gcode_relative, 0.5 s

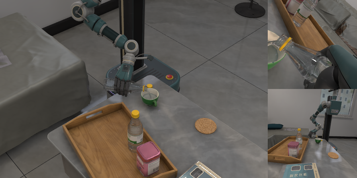R 272 -375 52, 15 -26 -95, 52 -80 30, 22, tips 16 26 122, 21 65 124, 4 61 123, -12 64 122, -27 87 110. Camera 1288 -1238 1249, -56 50 -66, 67 74 0

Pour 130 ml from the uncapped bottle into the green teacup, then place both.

G91 G1 X-0.4 Y0.1 Z1.2 A-0.3 B0.4 C0.0 S7.9
